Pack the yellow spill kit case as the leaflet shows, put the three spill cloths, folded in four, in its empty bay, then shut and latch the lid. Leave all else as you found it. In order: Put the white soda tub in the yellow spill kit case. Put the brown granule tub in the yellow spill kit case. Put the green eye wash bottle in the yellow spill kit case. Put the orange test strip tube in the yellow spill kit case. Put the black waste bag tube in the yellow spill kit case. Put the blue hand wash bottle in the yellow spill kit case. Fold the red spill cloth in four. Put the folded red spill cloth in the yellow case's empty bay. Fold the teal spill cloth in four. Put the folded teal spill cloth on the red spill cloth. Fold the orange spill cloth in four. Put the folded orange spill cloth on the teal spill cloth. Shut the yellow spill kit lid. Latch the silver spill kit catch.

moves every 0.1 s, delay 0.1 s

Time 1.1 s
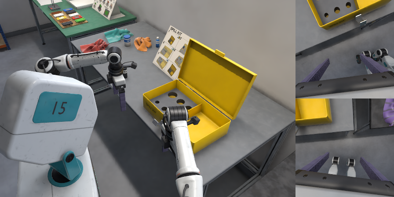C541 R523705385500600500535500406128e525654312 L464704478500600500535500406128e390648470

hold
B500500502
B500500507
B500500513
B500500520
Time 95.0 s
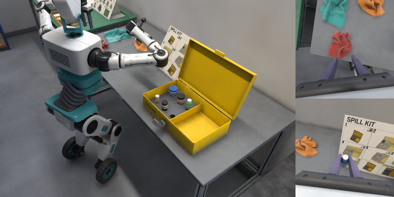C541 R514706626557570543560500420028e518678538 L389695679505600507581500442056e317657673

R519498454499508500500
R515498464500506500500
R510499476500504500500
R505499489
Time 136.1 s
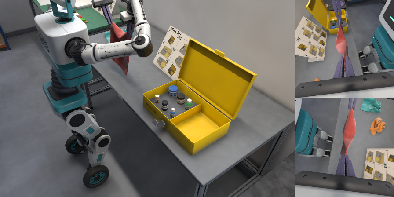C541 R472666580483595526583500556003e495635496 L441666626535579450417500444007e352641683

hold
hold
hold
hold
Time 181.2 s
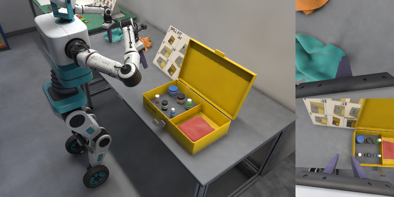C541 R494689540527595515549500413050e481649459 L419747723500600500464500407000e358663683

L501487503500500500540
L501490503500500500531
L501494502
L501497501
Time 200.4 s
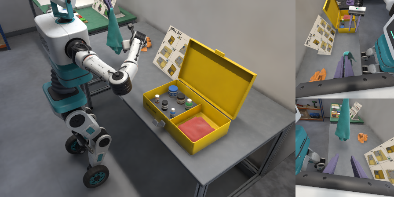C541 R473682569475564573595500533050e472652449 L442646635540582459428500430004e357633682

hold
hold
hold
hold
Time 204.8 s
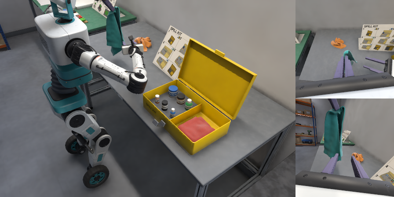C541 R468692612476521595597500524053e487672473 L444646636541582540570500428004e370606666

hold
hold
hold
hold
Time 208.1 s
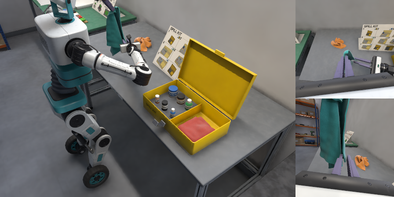C541 R461698630471519594596500529008e493675493 L444646636541582540570500428004e370606666

hold
hold
hold
hold
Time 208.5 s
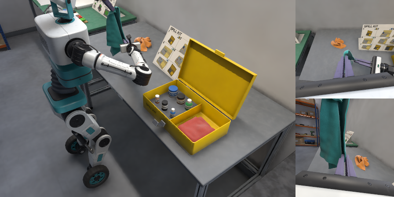C541 R461698630471519594596500529006e493675493 L444646636541582540570500428004e370606666

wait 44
R500500500500500500495
hold
hold
hold
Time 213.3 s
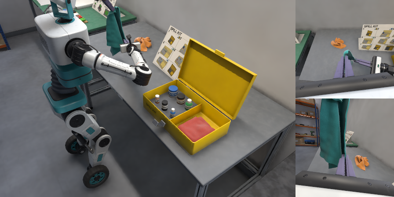C541 R461698630471519594596500529003e493675493 L444646636541582540570500428004e370606666

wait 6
R501499495498499499500 L499500500500503500500
R502497490496498498500 L499501499500507500500
R504494484493498498500e504475490 L498502498500511500500
R504493481491498497500e504470488 L497502498500514500500
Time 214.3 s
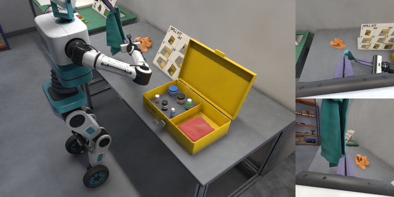C541 R461697628470522593595500531003e493673491 L444646636543582538566500425004e369607667

R504492479491497496500e501475486 L497502498500515499500
R504493479491497497500e499480487 L497502498500516500500
R504493479491497497500e498483488 L497502498500516500500
R504493479491496497500e498484489 L496502498500515500500
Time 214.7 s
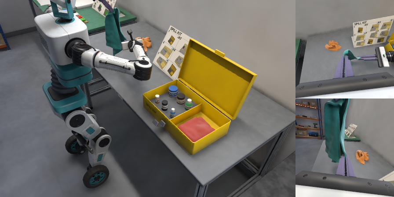C541 R464694618468537587594500534003e493659484 L443647635552581526545500411004e361614673

R504492479491496496500e498484490 L496502497500515500500
R504492479491497496500 L497502497500516500500e485514508
R504491480490497497500 L497502497500516499500
R503491480490497497500 L496503497500515499500
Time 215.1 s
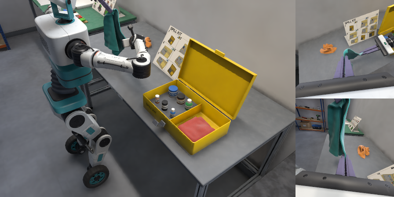C541 R465691609467549581592499538003e493654480 L442648634556581515526500403004e356619676

R502491481491497496500 L496505497500515500500
R502490481491497496500 L495505496500515500500
R502490481491497496500 L494506495500516500500
R501490482491497496500 L494507495500516500500
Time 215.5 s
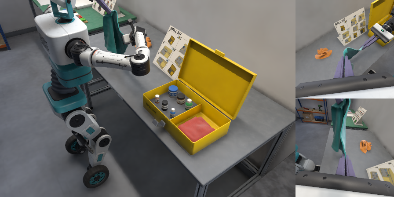C541 R467686601467562572591500542003e491648477 L440650632559581502503500400004e350625679

R500489483491497496500 L495508495500515500500
R500488483491497495500 L494508495500515499500
R500489482491497495500 L494508494499516499500
R499489482491497496500 L494508495499515500500
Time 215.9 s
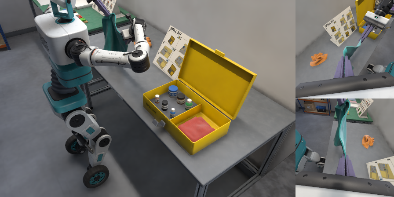C541 R467681593469573561589499545003e491643477 L437653630558580488480500402004e345632681

R499488483491497496500 L495508495500515500500
R499488483491497496500 L495509495500516500500
R497490485491497495500 L494511495500516500500e490508501
R496491487491497495500 L493513494500515499500e491508500
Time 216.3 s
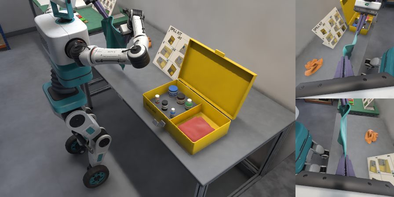C541 R467676585472582550587500549003e490638478 L435657628554580474457500410004e342637682

R496491488491497495500 L493514494500515499500
R495491489491497495500 L493515494500515500500
R495492489491498494500 L494516494499515500500
R494492489491498494500 L494516494499516500500
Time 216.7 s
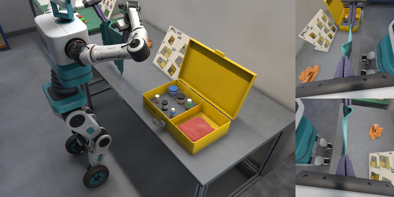C541 R465672579477590537585500553003e490631482 L432663625548579462438500422004e339641682

R494491490491497495500 L494516495500516500500
R495491490491498495500 L494515495500515499500
R496494492493498496500 L495512496500511499500
R497496495496498497500 L497508498500507500500
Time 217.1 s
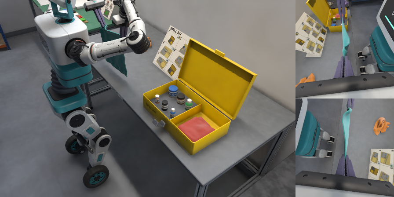C541 R463668575484596524583500555003e490625488 L429670623538579452421500438004e339645682

R499498497498499499500 L499504499
hold
hold
L499500500500501500500
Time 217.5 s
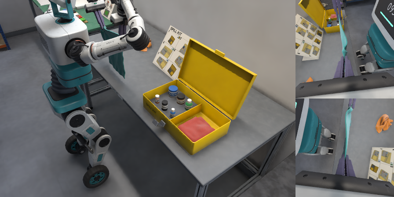C541 R462667573486597520583500556003e490623490 L428672622535579449418500443004e340646683

hold
hold
hold
hold
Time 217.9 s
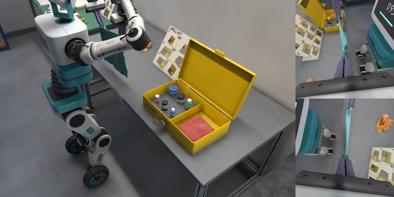C541 R462667573486597520583500556003e490623490 L428673622535579449417500444004e340646683

hold
hold
hold
hold
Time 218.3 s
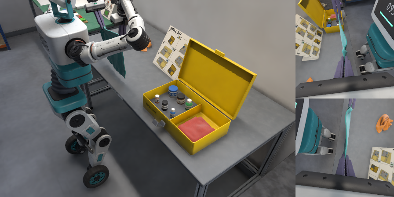C541 R462667573486597520583500556003e490623490 L428673622535579449417500444004e340646683

hold
hold
hold
hold
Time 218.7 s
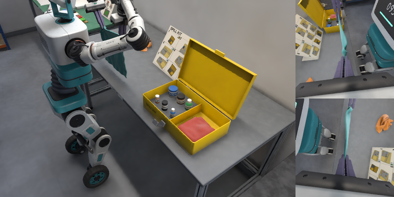C541 R462667573486597520583500556003e490623490 L428673622535579449417500444004e340646683

hold
hold
hold
hold
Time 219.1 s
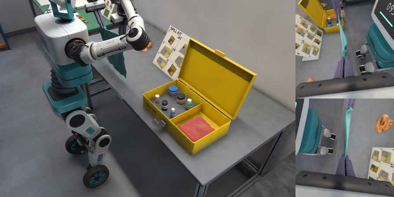C541 R462667573486597520583500556003e490623490 L428672622535579449417500444004e340646683

R500507500 L501508501
R502516501e501504498 L502517502
R506523503e502507498 L505525504
R510527506e504510501 L509529508
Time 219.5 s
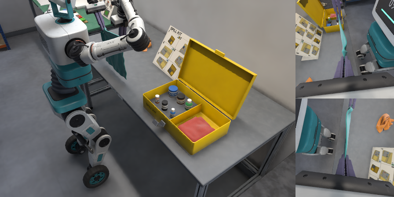C541 R462671573486597520583500556003e490624490 L429676622535579449417500444004e339647683

R517527511 L516528513
R524523516 L523525516
R527522518 L527523518e518504502
R527522518 L527522518
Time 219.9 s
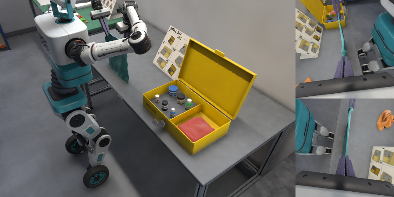C541 R469682578486597520583501556003e492629492 L435688627534579448417500444004e342651683

R526523517 L526523518
R525525516 L525525517
R524526516 L525526516
R524527516e503509514 L524526516
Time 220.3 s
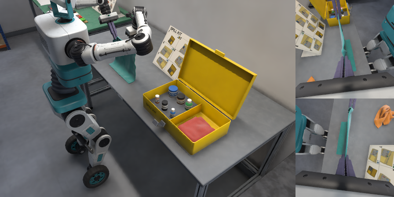C541 R481692586486597520583501556003e495634498 L447699635534579449417499444004e351654684

R524527516 L523527516
R523527516 L523527516e520508498
R523527516 L524527516e521508497
R524527515 L524527516e522510496
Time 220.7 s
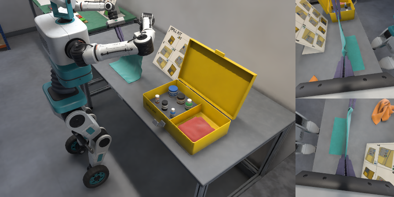C541 R491704593486597520582501557003e496639505 L457711642534579448417499444004e360658683

R524527516 L523527516e522512495
R523526515 L522525515e522512494
R518520512 L518520512e517507495
R511512507 L512513508e511505496
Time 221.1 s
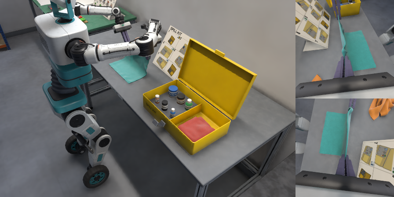C541 R501716600486597520583501556003e497645513 L467722649534579448417499444004e370664681

R505505503 L505506504e504503498
hold
hold
R500500500 L500499500
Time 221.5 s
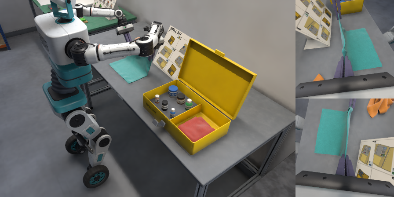C541 R504720602486597520583500556003e496647515 L470726651535579449417500444004e373665680

hold
hold
hold
hold
R494499496501500498500 L495499497502500498500
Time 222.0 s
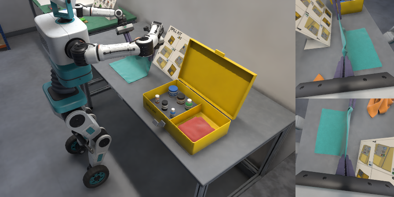C541 R504720602486597520583500556003e496647515 L470726651535579449417500444004e373665680

R487498491503500495500 L490498493503500495500
R481496486505500493500 L484496490504500493500
R476497483505500492500 L481496488506501491500
R474502482506500491500 L479500487507501490500
